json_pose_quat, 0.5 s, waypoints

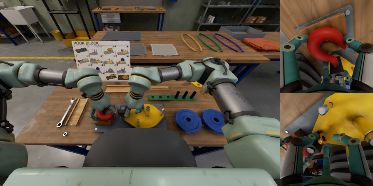R 354 49 904, 0 21 -98, -86 -50 -10, 42, tips 0 -32 148, 24 14 147, -24 14 147. L 352 185 891, -2 -2 -100, 99 16 -2, 95, tips 0 57 147, 50 -28 146, -44 -27 146. Base. Head 0 50. Camera 103 2 1360, 64 0 -77, 0 -100 0
{"right": {"position": [0.354, 0.049, 0.904], "rotation": [0.090, -0.863, 0.494, 0.053], "gripper": 0.042, "thumb": [0.000, -0.032, 0.148], "index": [0.024, 0.014, 0.147], "middle": [-0.024, 0.014, 0.147]}, "left": {"position": [0.352, 0.185, 0.891], "rotation": [0.002, -0.646, -0.763, 0.013], "gripper": 0.095, "thumb": [0.000, 0.057, 0.147], "index": [0.050, -0.028, 0.146], "middle": [-0.044, -0.027, 0.146]}, "base": [0.000, 0.000, 0.000], "head": [0.002, 0.871]}

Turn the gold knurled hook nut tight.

{"right": {"position": [0.321, 0.049, 0.910], "rotation": [0.089, -0.863, 0.494, 0.053], "gripper": 0.040, "thumb": [0.000, -0.028, 0.147]}, "left": {"position": [0.353, 0.184, 0.892], "rotation": [0.001, -0.645, -0.764, 0.012], "gripper": 0.080, "thumb": [0.001, 0.034, 0.145], "index": [0.018, -0.007, 0.139], "middle": [-0.026, -0.012, 0.143]}}
